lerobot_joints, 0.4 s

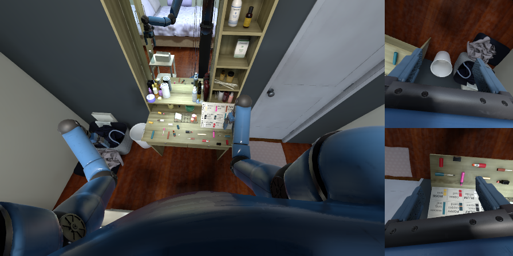R joints 18 17 97 0 -114 -18, 503 -355 298, 0 0 -100, 0 100 0, 94. L joints 32 27 79 0 -106 -32, 517 485 283, 0 0 -100, 0 100 0, 94. Torso joints 845. Base. Camera 96 -13 1007, 52 -10 -85, -19 -98 0
{"right_j1.pos": 18.2, "right_j2.pos": 17.1, "right_j3.pos": 97.3, "right_j4.pos": 0.0, "right_j5.pos": -114.4, "right_j6.pos": -18.2, "right_grip.pos": 100, "left_j1.pos": 31.6, "left_j2.pos": 27.2, "left_j3.pos": 78.8, "left_j4.pos": 0.0, "left_j5.pos": -106.0, "left_j6.pos": -31.6, "left_grip.pos": 100, "t1.pos": 845.0, "forward.pos": 0.0, "left.pos": 0.0, "turn_left.pos": 0.0}

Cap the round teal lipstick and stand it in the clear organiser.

{"right_j1.pos": 18.2, "right_j2.pos": 17.2, "right_j3.pos": 97.0, "right_j4.pos": 0.0, "right_j5.pos": -114.3, "right_j6.pos": -18.2, "right_grip.pos": 100, "left_j1.pos": 31.6, "left_j2.pos": 27.3, "left_j3.pos": 78.6, "left_j4.pos": 0.0, "left_j5.pos": -105.9, "left_j6.pos": -31.6, "left_grip.pos": 100, "t1.pos": 845.0, "forward.pos": 26.1, "left.pos": 10.0, "turn_left.pos": -1.4}
